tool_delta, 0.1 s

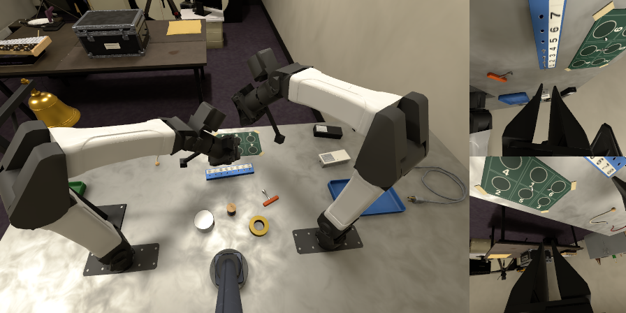R 32 472 499, -52 75 40, -61 -1 -79, 12. L -22 543 394, 62 75 23, -2 -28 96, 16. Camera 1437, 0 80 60, 100 0 0

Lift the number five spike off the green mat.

R508518529500506499500 L501504485479500488500
